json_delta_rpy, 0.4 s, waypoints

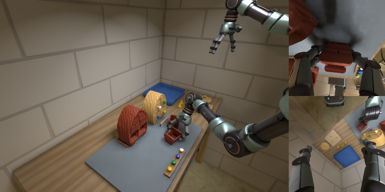R 622 19 1350, 0 0 -100, 0 100 0, 126, tips 0 -75 146, 12 74 147, -12 74 147. L 507 334 899, -9 43 -90, -92 -38 -8, 54, tips 0 37 145, 12 -33 147, -12 -36 147. Base. Camera -72 736 1520, 83 -29 -47, -32 -95 1

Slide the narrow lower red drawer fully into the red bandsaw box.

{"right": {"position": {"x": 0.1, "y": -0.1, "z": 0.0}, "rotation": {"roll": 0.0, "pitch": 0.1, "yaw": 0.0}}, "left": {"position": {"x": 0.4, "y": 2.0, "z": 18.5}, "rotation": {"roll": 0.4, "pitch": -0.1, "yaw": -0.5}, "grip": 0.30, "thumb": {"thumb_x": 0.0, "thumb_y": -29.0, "thumb_z": -8.1}, "index": {"index_x": 0.0, "index_y": 21.0, "index_z": -5.1}, "middle": {"middle_x": 0.0, "middle_y": 22.1, "middle_z": -5.1}}}
